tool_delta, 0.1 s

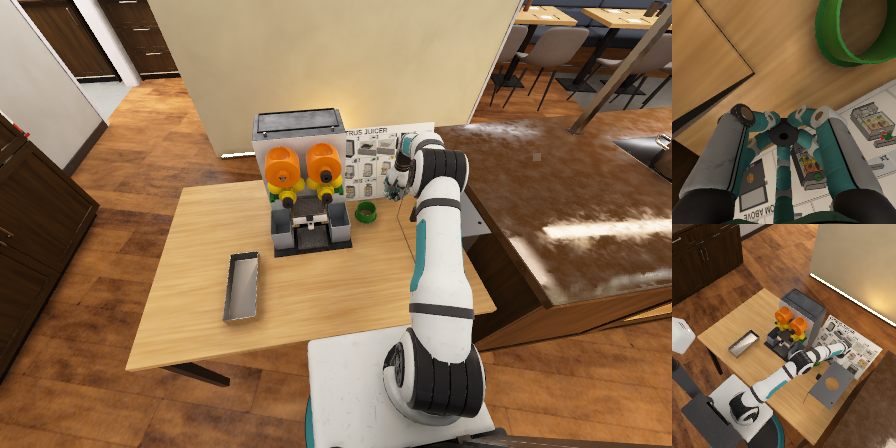R 250 765 761, 0 100 0, -16 0 99, 27, tips 0 -21 146, 20 -6 146, 13 17 145, -13 18 146, -21 -6 146. Base. Head -9 52. Camera 823, 0 78 62, 100 0 0

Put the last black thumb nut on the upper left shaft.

R501500499499500499485t500517490i476508484m484480484r517479483l525507484 B500500500
